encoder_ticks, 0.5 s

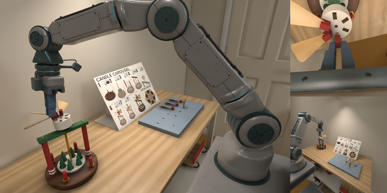R joints -28 36 -5 69 13 72 -60, 601 295 267, -2 18 -98, -99 16 4, 9. Torso joints 546. Base. Camera 58 556 544, 51 -76 -40, -83 -56 -1
1730,2458,1994,2834,2197,2868,1363,9,546,0,0,2048

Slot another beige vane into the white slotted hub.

1732,2462,1995,2850,2197,2852,1360,0,546,0,0,2048
